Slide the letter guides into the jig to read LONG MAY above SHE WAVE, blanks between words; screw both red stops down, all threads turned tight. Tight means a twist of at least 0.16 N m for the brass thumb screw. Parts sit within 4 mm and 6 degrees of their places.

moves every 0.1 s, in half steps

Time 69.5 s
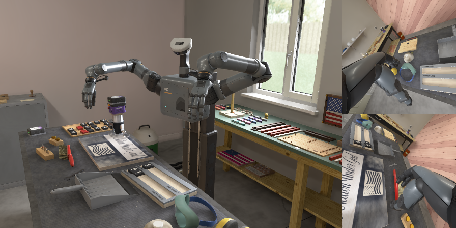C516 R377608681500600497485497401054t517511623i527582625m506582625r487540566e433558773 L524581545500600500533500594096t517513622i529394623m506393625r482393621e609547614

R426534626500574500500
R431540629502574501500
R435542630502574501500
R440544630502574501500e552484513
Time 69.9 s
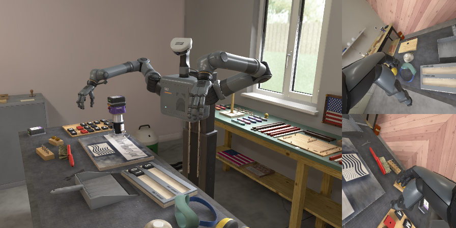C516 R364615705499600497441497419054t517511623i527582625m506582625r487540566e448557781 L524581546500600500533500594096t517513622i529394623m506393625r482393621e609547614

R445548634502576501500e540480505
R451550635502576501500e527478499
R460550637502576501500e521472494
R467552639502578501500e509482494
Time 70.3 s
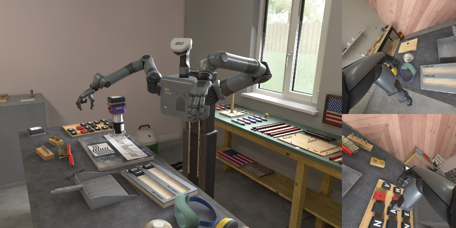C516 R353627738498600499404498471054t517511623i527582625m506582625r487540566e455552781 L524581545500600500533500594096t517513622i529394623m506393625r482393621e609548614

R479552640502578501500e507492497
R490550642502576501500e503504502
R505552645503576499500
R520556643503576499500
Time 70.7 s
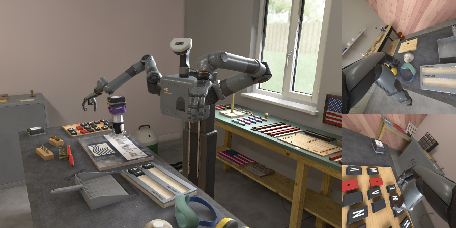C516 R352638768499600500404499527054t517511623i527582625m506582625r487540566e457552781 L524581545500600500533500594096t517513622i529394623m506393625r482393621e609547614

R539562636502570501500e498492496
R554568625502562501500e489480488
R558570604502552501500e476476482
R551564575502538501500e469482482
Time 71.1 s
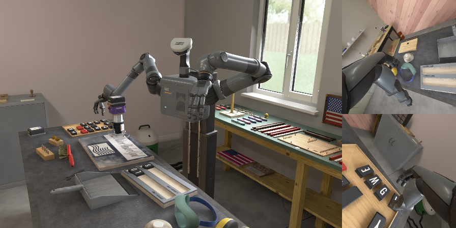C516 R362650791499600501421498562054t517511623i527582625m506582625r487540566e455549779 L524581546500600500533500594096t517513622i529394623m506393625r482393621e609547614

R537554546500522500500e471490486
R521538523500510500500e477500492
R509522508500504500500e486502496
hold
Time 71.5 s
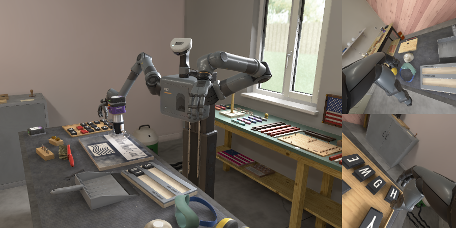C516 R367659798499600501428498570054t517511623i527582625m506582625r487540566e450548777 L524581546500600500533500594096t517513622i529394623m506393625r482393621e609548614

hold
hold
hold
hold
R500508500
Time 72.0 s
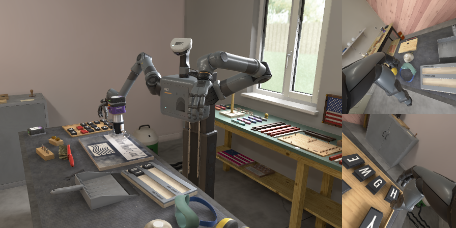C516 R367659797499600501428498570054t517511623i527582625m506582625r487540566e450548777 L524581545500600500533500594096t517513622i529394623m506393625r482393621e609548614

R500514500
R500518500
R500518500
R500514500e484502494
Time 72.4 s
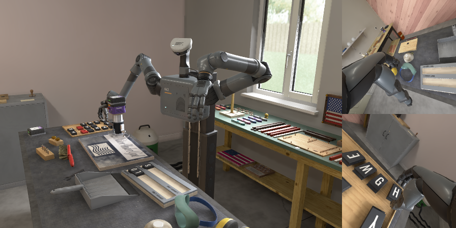C516 R367663797499600501428498570054t517511623i527582625m506582625r487540566e448550777 L524581545500600500533500594096t517513622i529394623m506393625r482393621e609548614

R501508498e486496493
R508504491
R513502484
R511504491
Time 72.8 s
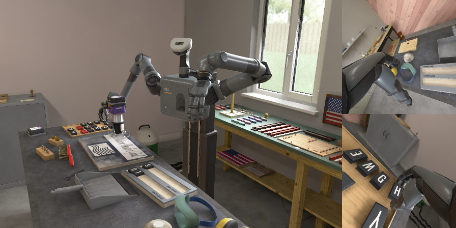C516 R369664795499600502428498570054t517511623i527582625m506582625r487540566e447549777 L524581545500600500533500594096t517513622i529394623m506393625r482393621e609547614

R504506498
R500506500
hold
hold
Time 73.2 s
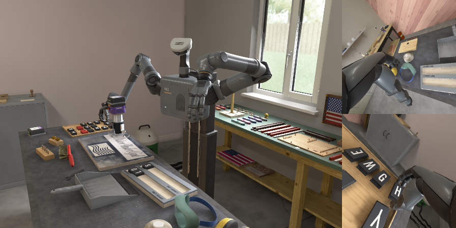C516 R369665796499600501428498570054t517511623i527582625m506582625r487540566e447549777 L524581546500600500533500594096t517513622i529394623m506393625r482393621e609547614

hold
Rt500503500i500497500m500497500
Rt500506500i500495500m500495500
Ri500495500m500495500
Rt500504500i500495500m500495500
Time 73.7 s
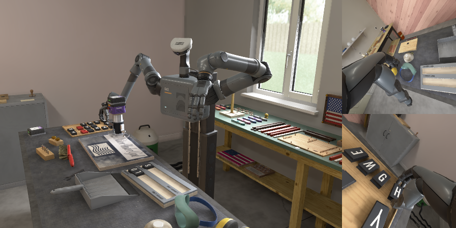C516 R369665795499600501428498570046t517515623i526578625m506578625r487540566e447549777 L524581545500600500533500594096t517513622i529394623m506393625r482393621e609547614

Rt500499500i500495500m500495500
Rt500503500i500499500m500499499
Rt501509499i500498500m500498499r500500498
Rt501515498i500496499m500496498r500500497
